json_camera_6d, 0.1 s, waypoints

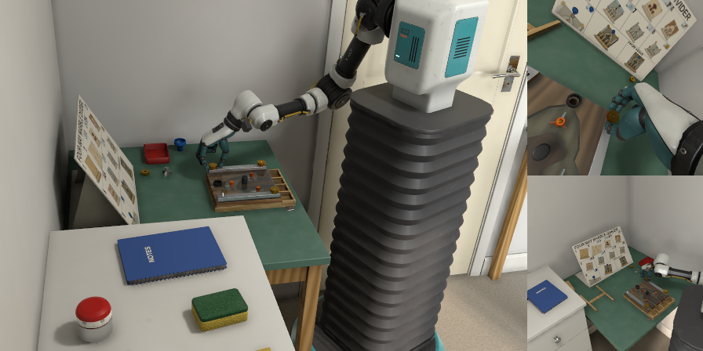R -159 -36 1916, -6 87 49, -98 3 -18, 27, tips 15 26 124, 24 68 125, 6 68 125, -10 40 65, -21 39 59. Base. Camera 978, 6 -87 -49
{"arm": {"position": [-0.159, -0.036, 1.916], "rotation": [0.169, 0.492, -0.854, -0.984, 0.030, -0.177], "gripper": 0.027, "thumb": [0.015, 0.026, 0.124], "index": [0.024, 0.068, 0.125], "middle": [0.006, 0.068, 0.125], "ring": [-0.010, 0.040, 0.065], "little": [-0.021, 0.039, 0.059]}, "base": [0.000, 0.000, 0.000]}

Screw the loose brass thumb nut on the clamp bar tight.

{"arm": {"position": [-0.160, -0.034, 1.918], "rotation": [0.165, 0.492, -0.855, -0.984, 0.026, -0.175], "gripper": 0.020, "thumb": [0.015, 0.029, 0.124], "index": [0.024, 0.063, 0.125], "middle": [0.006, 0.065, 0.125], "ring": [-0.010, 0.040, 0.067], "little": [-0.021, 0.039, 0.060]}, "base": [0.000, 0.000, -0.001]}
